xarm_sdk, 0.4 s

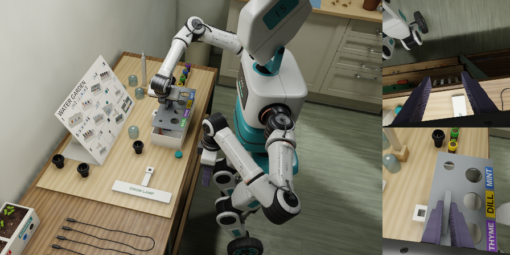R 437 -118 152, -13 -55 -83, -97 23 0, 13. L 288 322 190, -1 0 -100, 25 97 0, 60. Base. Camera 425 1026 1148, -6 -70 -71, -100 3 6
right.set_servo_cartesian([437.3, -117.9, 151.6, -179.7, -34.3, -103.5])
right.set_gripper_position(89)
left.set_servo_cartesian([288.1, 322.1, 190.3, 179.9, -0.6, 165.5])
left.set_gripper_position(398)
base.move(0.0, 0.0, 0.0)

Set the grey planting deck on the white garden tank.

right.set_servo_cartesian([438.8, -118.7, 142.2, -180.4, -34.7, -103.7])
right.set_gripper_position(44)
left.set_servo_cartesian([288.5, 321.7, 190.3, 179.9, -0.6, 165.5])
